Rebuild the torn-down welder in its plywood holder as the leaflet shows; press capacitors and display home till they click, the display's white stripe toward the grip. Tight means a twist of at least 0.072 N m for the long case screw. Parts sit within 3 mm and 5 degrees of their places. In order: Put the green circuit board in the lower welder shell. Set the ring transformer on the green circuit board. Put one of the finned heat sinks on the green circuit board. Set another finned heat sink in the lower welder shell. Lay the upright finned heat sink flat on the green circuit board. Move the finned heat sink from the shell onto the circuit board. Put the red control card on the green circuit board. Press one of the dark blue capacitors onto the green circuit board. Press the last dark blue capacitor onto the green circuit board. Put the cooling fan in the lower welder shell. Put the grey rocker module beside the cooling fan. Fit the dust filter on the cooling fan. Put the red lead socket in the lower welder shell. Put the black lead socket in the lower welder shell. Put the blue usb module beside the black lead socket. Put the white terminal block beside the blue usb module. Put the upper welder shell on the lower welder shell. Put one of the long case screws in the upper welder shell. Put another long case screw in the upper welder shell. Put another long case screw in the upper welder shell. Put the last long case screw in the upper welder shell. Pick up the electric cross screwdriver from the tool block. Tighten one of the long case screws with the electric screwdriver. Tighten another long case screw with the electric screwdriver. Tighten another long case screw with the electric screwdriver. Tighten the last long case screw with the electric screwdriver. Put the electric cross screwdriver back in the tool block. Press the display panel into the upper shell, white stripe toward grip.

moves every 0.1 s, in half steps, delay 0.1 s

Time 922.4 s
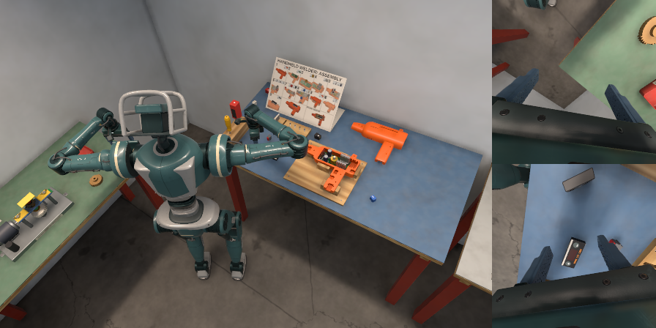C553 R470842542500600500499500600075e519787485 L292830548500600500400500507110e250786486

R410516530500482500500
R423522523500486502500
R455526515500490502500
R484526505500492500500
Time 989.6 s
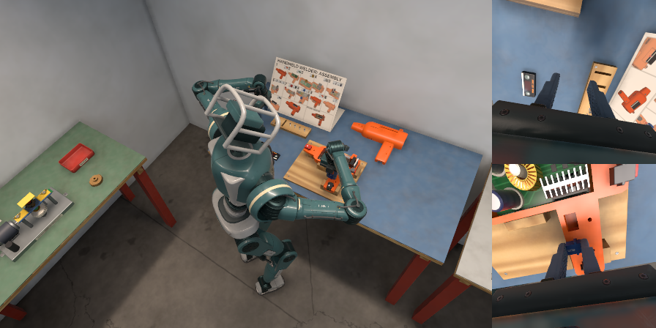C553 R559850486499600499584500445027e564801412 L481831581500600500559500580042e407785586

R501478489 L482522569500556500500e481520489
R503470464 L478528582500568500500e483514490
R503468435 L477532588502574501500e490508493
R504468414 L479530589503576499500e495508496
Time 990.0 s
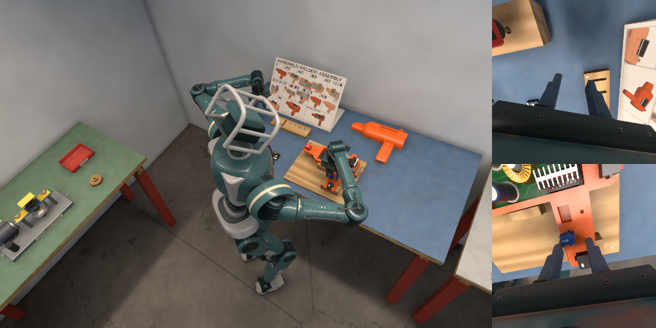C553 R559846483499600499584500445038e565799408 L478835594500600499584501554040e404788584

R506470401502500501500 L478532591503576499500
R507472398 L476532590502576501500
R505474397500500500500 L475532592502576501500
R505474399 L478532591503576499500
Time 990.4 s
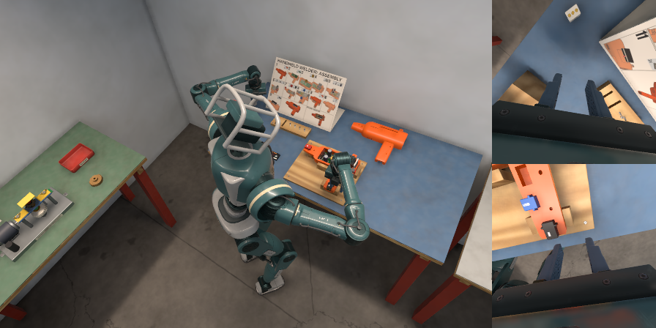C553 R560839460500600501584501445038e562795388 L472843616499600499600501494040e404788584

R505474397 L479534589503576499500
R505474397 L480536581502570501500
R505474397 L484536568500562500500
R505472397 L492534542501546498500
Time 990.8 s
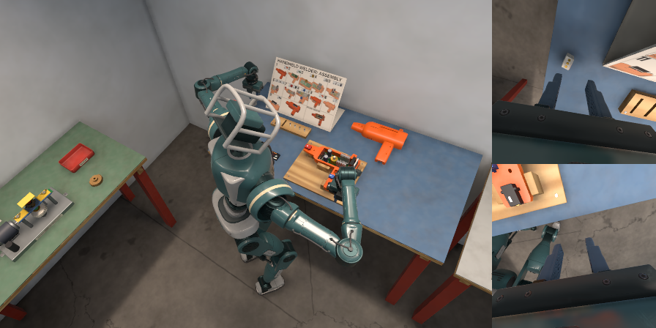C553 R561833438500600501584501445038e551789366 L467850634499600500583501445040e409784587

R505472399 L497528516503530499500
R505474399 L499516502502514501500
R505478397
R505486412
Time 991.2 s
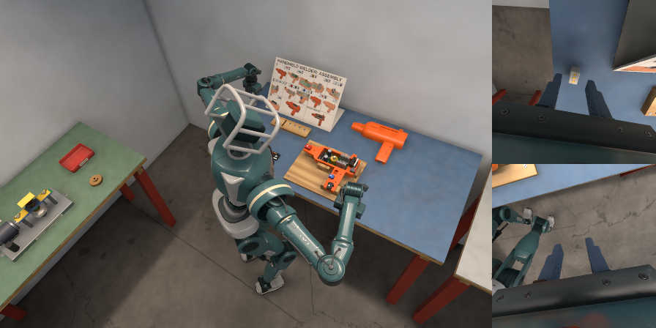C553 R562828418500600501584501445038e534783349 L466855638499600500571501430040e412783589

R504494429
R502508457
R501520483
R502518496
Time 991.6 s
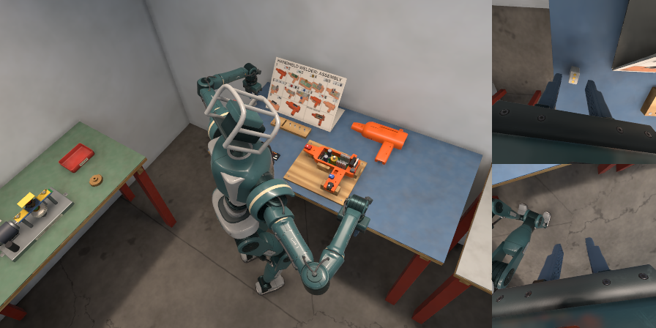C553 R562828403499600501584501445038e520778342 L466855638499600500571501430040e412783589

hold
hold
hold
L500514500
L499526497
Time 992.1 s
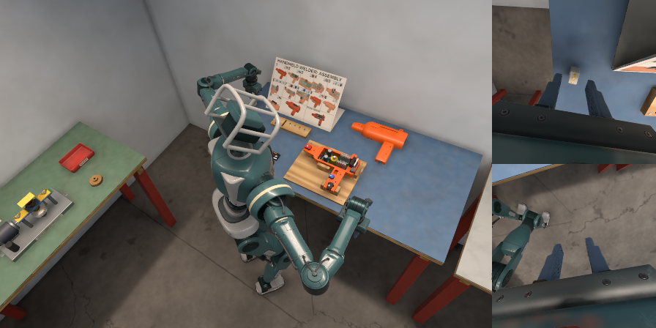C553 R563829403499600501584501445038e520778341 L466855638499600500571501430040e412783589

L499524497
L498518499
L500516500
L500516500
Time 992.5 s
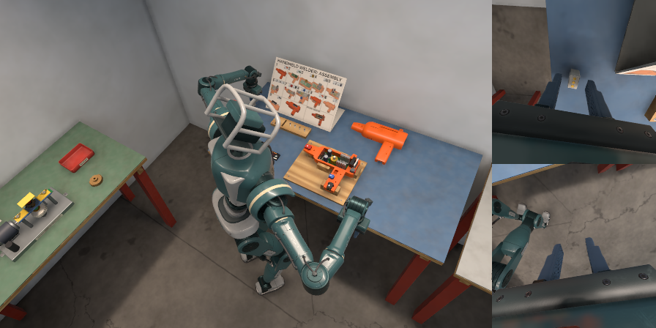C553 R563829403499600501584501445038e520778341 L466859637499600500571501430040e413782589

L500510500
hold
hold
L500500500501502498460
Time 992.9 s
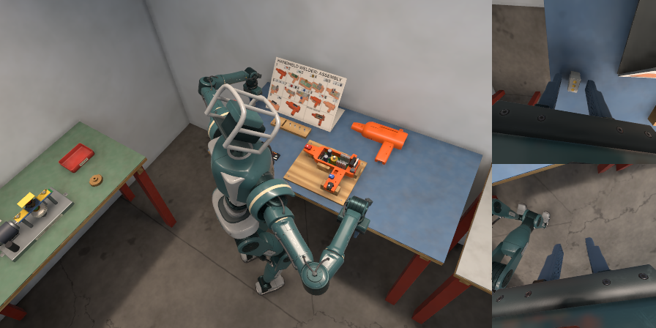C553 R563829403499600501584501445038e520778341 L466862637499600500571501430040e414782589

hold
L500500500500500500500
hold
hold
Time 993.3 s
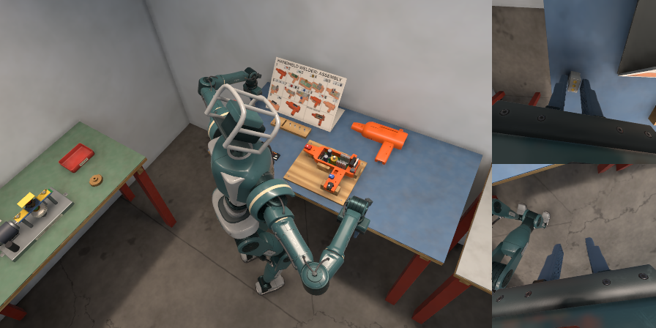C553 R563829403499600501584501445038e520778341 L466862637499600500571501430018e414782589

hold
hold
hold
L500486500
L503474497500502500500
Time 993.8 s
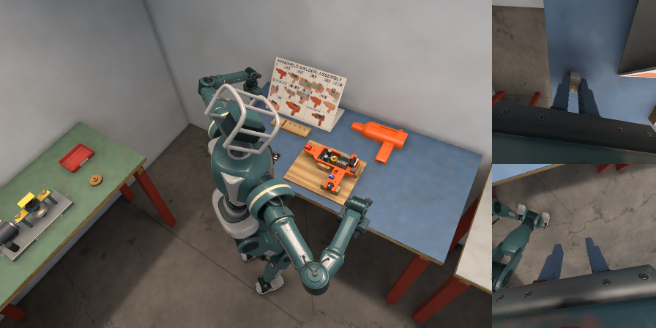C553 R563829403499600501584501445038e520778341 L466862637499600500571501430015e414782589

L517466477500514500500
L530466454500528500500
L543470434500538500500
L554478421500544500500
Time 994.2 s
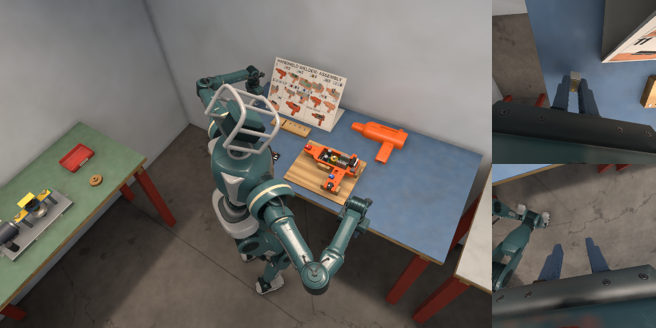C553 R563829403499600501584501445038e520778341 L470856633499600501563501423015e411783588

L557482414500548500500
L559484415498546499500
L559484415497546501500
L558486412499548502500
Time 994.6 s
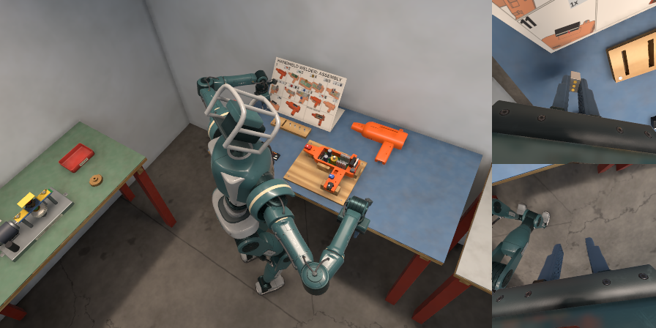C553 R563829403499600501584501445038e520778341 L483851613500600501530501405015e412782589

L559484415500548500500
L560484413498548499500
L557484414498546499500
L559484415500546500500
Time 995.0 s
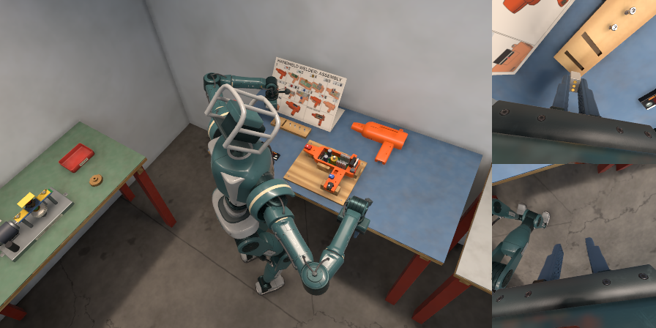C553 R563829403499600501584501445038e520778341 L496848594499600500494500400015e421779592

L559484415500546500500
L559484415498546499500
L559484415498546499500
L557484414500548500500
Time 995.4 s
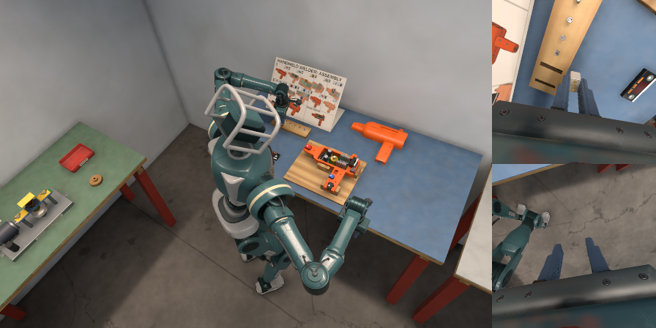C553 R563829403499600500584501445038e520778341 L509844575500600500460500408015e436775594

L556484416500548500500
L559484415498546499500e593472485
L560484413498546499500e596472478
L561484416500548500500
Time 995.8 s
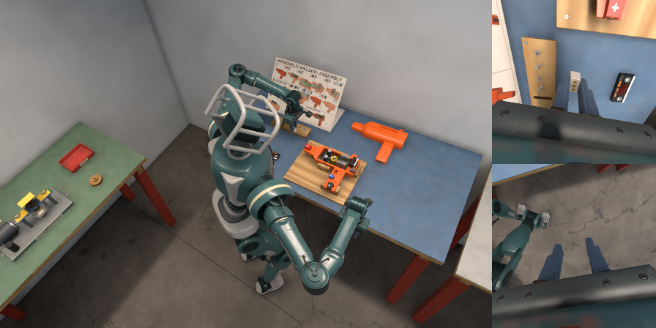C553 R563829403499600500584501445038e520778341 L522841556500600500431500428015e455770593

L558484417500546500500
L558484417498546499500
L559484415498548499500
L559484415500546500500
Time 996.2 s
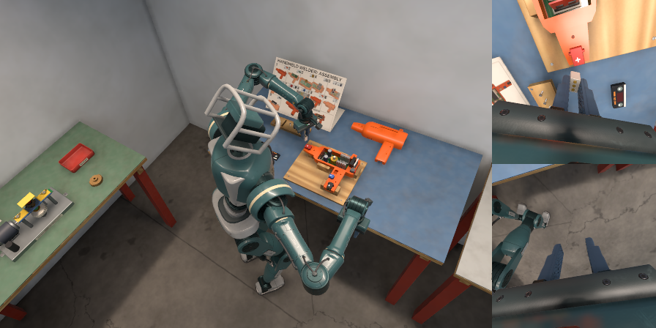C553 R563829403499600500584501445038e520778341 L534837538499600500410499456015e475766586

L559484415501546498500
L559484415501546498500e574490439
L559484415500548500500e574492430
L561484416498548499500e568498428
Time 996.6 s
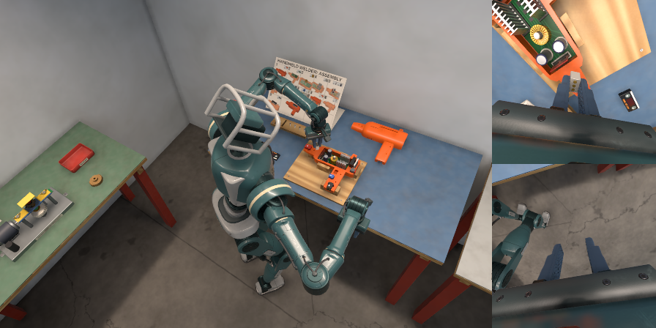C553 R563829403499600500584501445038e520778341 L547834519499600500400500490015e493765573

L559488415498546499500
L558490417498546499500
L556504422501544498500
L549522432501540498500
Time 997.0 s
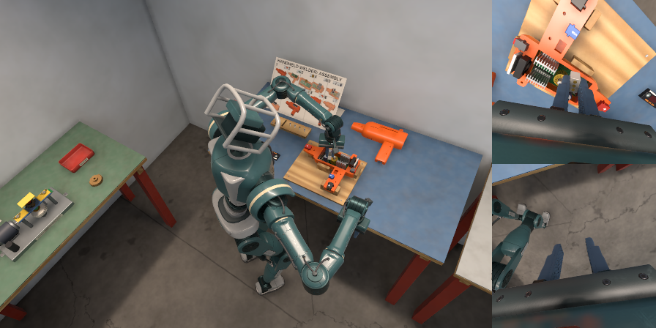C553 R563829403499600500584501445038e520778341 L560832501499600500403499525015e507766557

L532546455501538498500
L515562482498534499500
L504558495498526499500
L502538501500516500500
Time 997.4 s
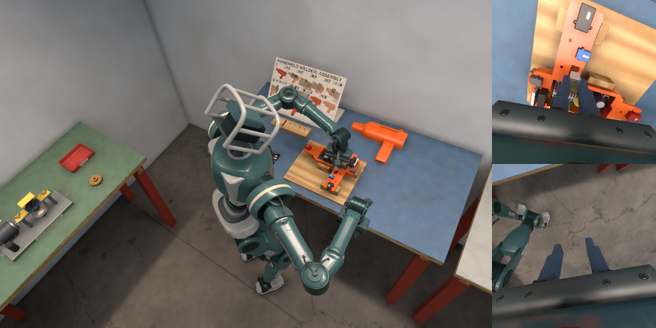C553 R563829403499600501584501445038e520778341 L565842493499600500413500550015e513773546

L500520500501510498500
hold
L499500502500500500500
hold
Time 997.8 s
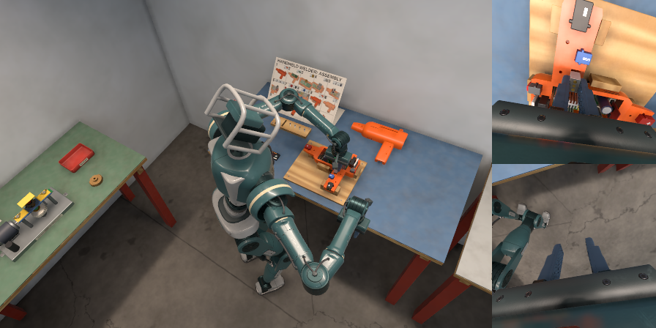C553 R563829403499600501584501445038e520778341 L566846492500600500417500555015e514775546

hold
hold
L500504500
L499508502500502500500
L499510502
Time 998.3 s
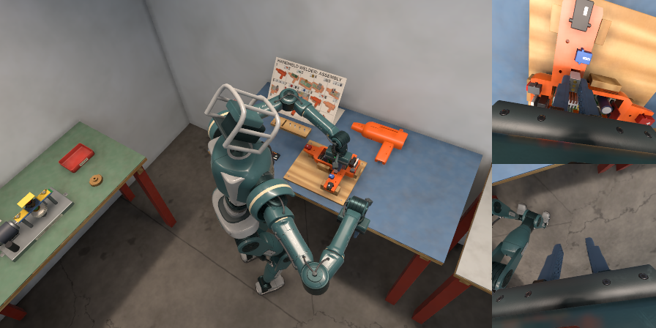C553 R563829403499600501584501445038e520778341 L566846493500600500416500555015e514776546

L500510500
L500510500
L500510500
L500512500
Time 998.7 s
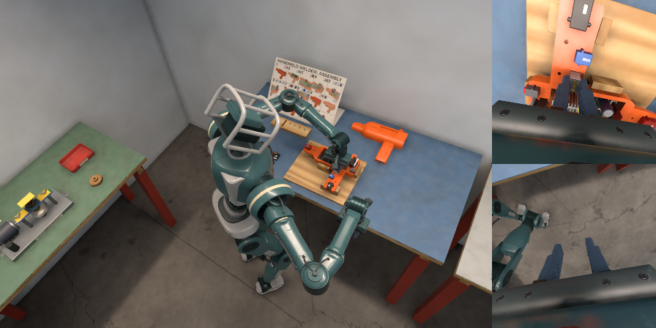C553 R563829403499600501584501445038e520778341 L565848493500600500417500556015e514777546

L500512500
L500512500
L500512500
L500508500
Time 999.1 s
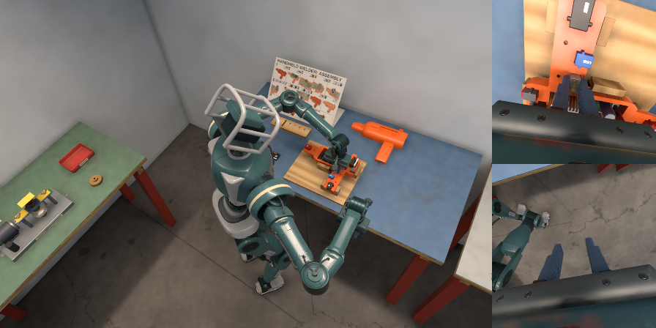C553 R563829403499600501584501445038e520778341 L565851493500600500417500556015e514778546

L500504500
hold
hold
L500504500500500500515
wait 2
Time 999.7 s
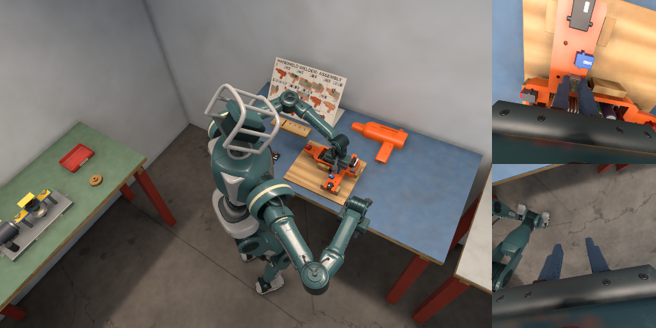C553 R563829403499600501584501445038e520777341 L565851493500600500417500556019e514779545

hold
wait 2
L500492500
L500480500
L500460500
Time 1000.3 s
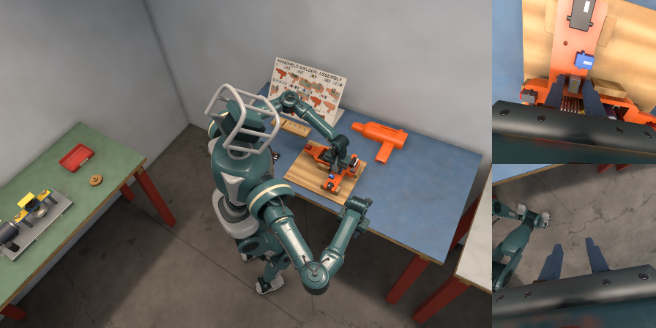C553 R563829403499600501584501445038e520778341 L565851493500600500417500556030e514779546

L500440500
L500436500500500500540
L500450500500500500540
L500474500500500500540
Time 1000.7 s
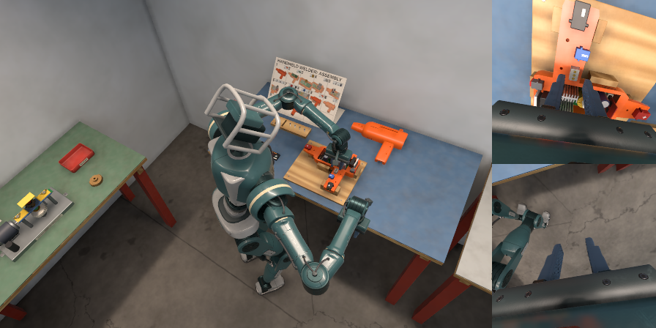C553 R563829403499600501584501445038e520777341 L565840493500600500417500556033e513773546

L500490500500500500540
L500498500499500502540
L500500500500500500540
L500500500500500500540
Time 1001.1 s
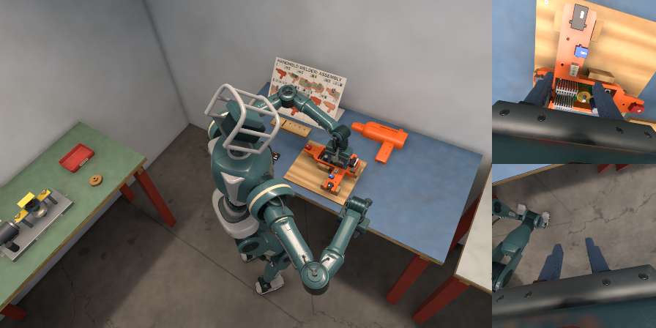C553 R563829403499600501584501445038e520778341 L565837493500600500417500556065e513771547

L500500500500500500532
hold
hold
hold
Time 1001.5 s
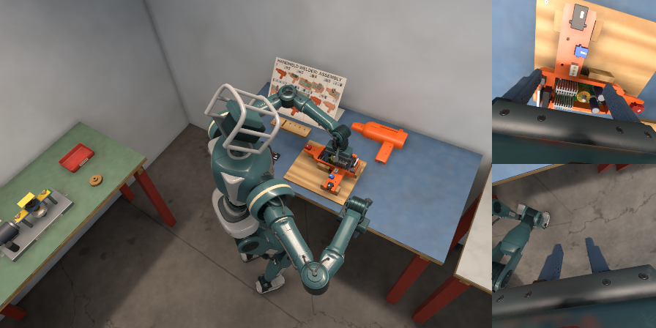C553 R563829403499600501584501445038e520778341 L565836493500600500417500556105e513771547

hold
B501498499
B504494497
B508487494
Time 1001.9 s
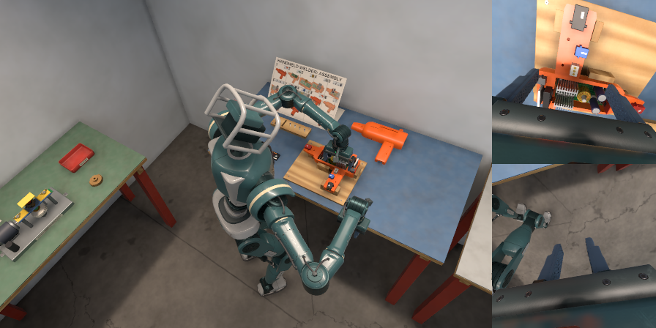C553 R563829403499600500584501445038e520778341 L566836492500600499417500556110e513771546

B512480492
B516475489
B519471487
L502500501 B521467485
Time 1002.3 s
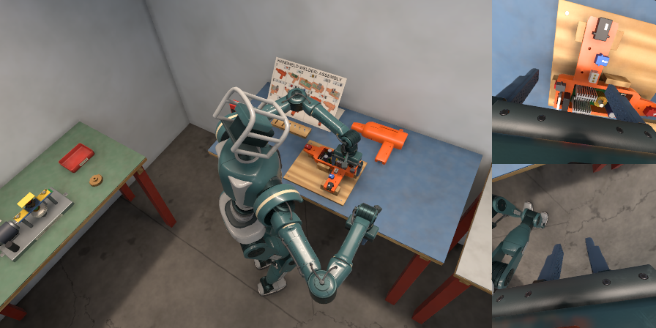C553 R570829394499600501582501443038e525778335 L576836483500600500419500558110e523771540

B521465484
B521465484
B521466485
B520469487
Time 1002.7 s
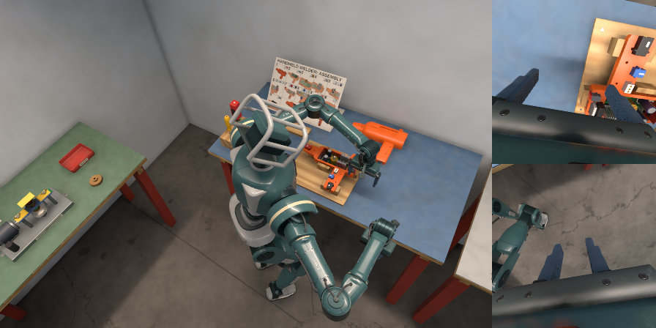C553 R581829378499600501579501439038e533778322 L591836468500600500421500562110e541771527

B517474488
B514478490
B510484493
B506490495
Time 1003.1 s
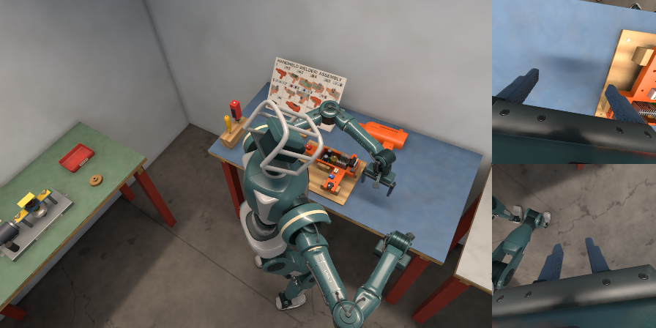C553 R589829368499600501577501437038e540778311 L602837457500600500423500564110e555771516

B503496498
B504495498
B509490495
B515482491
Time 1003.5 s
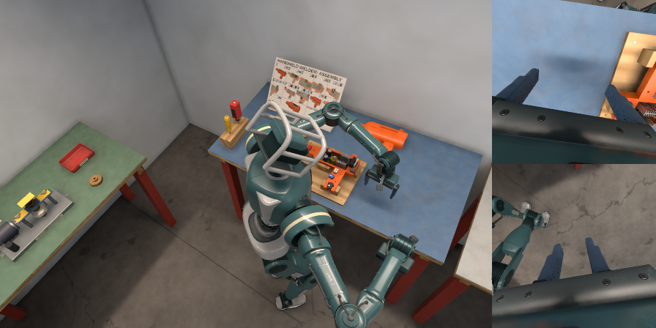C553 R591829365500600500577501436038e542778309 L605836453500600499424500565110e559771513

B520475488
B523470486
B526467485
B528465484
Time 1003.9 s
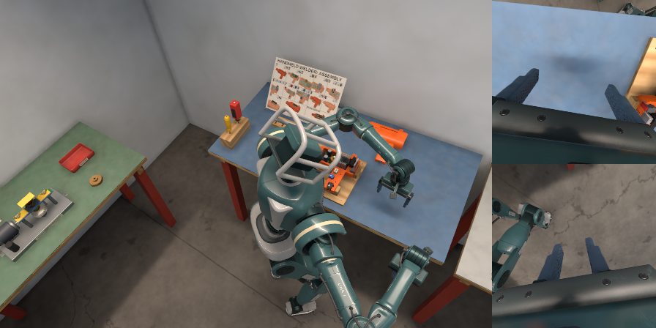C553 R599829355499600501575501433038e548778300 L616837443500600500426500567110e572771504

B527466484
B526467484
B523470486
B520474488
